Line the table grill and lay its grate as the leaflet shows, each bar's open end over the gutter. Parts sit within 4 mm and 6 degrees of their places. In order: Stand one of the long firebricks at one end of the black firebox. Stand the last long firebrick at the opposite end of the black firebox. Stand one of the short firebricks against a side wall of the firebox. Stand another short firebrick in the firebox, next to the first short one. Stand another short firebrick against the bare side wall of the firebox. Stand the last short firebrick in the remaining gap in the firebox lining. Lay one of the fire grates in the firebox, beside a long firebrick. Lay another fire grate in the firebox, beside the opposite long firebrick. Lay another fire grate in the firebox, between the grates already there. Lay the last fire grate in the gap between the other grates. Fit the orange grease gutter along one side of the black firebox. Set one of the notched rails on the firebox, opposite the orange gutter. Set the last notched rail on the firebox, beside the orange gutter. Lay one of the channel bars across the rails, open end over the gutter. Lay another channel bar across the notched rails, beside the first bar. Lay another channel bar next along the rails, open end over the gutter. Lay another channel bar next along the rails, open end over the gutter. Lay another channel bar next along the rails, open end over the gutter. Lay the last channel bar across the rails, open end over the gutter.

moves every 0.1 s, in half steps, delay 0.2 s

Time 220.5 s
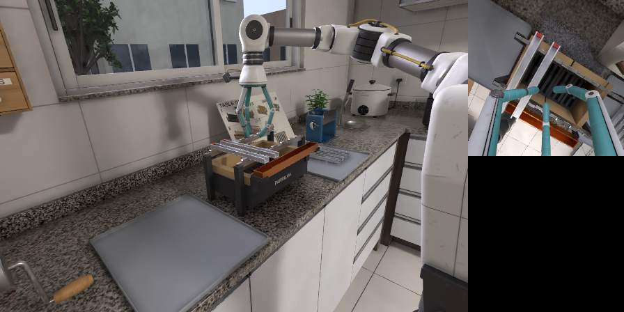C520 R512548440495600497570505571036t500476699i521512699m479512699e604488449

R608534598501500496500
R606538597
R606540597
R606542597503502497500e587528502
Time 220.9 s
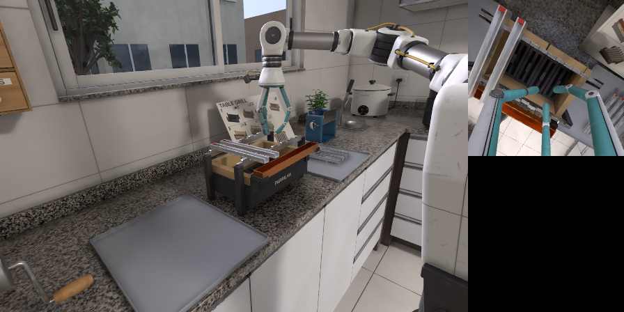C520 R529551456496600498570505571036t500476699i521512699m479512699e620491452

R606540597
R606540597
R606540597501500499500
R608542598
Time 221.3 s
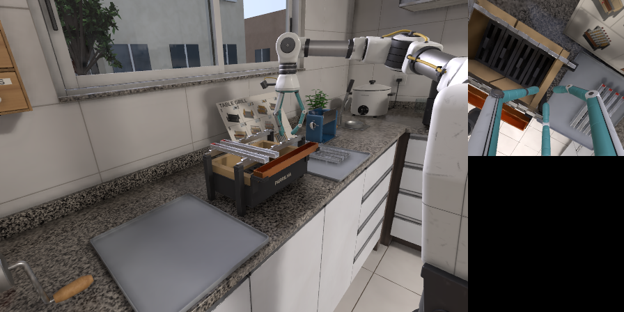C520 R545558471497600498571503571036t500476699i521512699m479512699e634496453

R608544598503500497500
R606544597
R606544597
R605544596503500497500e538524493
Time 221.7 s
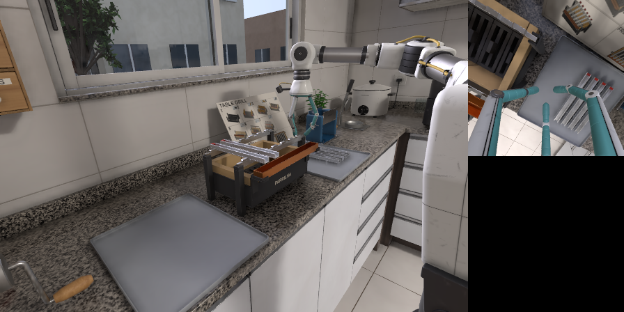C520 R564566489498600499571503571036t500476699i521512699m479512699e647502452

R605548596e531524495
R605548596e522518496
R603552594503502497500e517524499
R602556593
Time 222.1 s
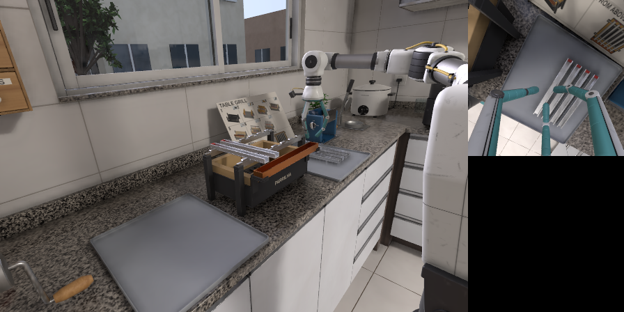C520 R580573504499600499571502571036t500476699i521512699m479512699e652506451

R593556582
R578554569
R552546546
R531536525
